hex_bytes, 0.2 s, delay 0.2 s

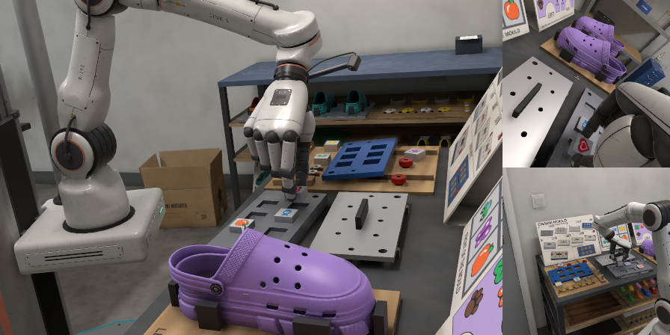R 43 359 945, 1 100 1, -42 1 -91, 14, tips 21 42 176, 21 91 178, 9 64 89, -14 61 79, -31 59 72. Base. Camera 1224, -4 31 95, 99 11 0

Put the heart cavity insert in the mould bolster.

7FB801800800800800FFF80F84D7EC8097C07F4800800800800800800800800800800800800
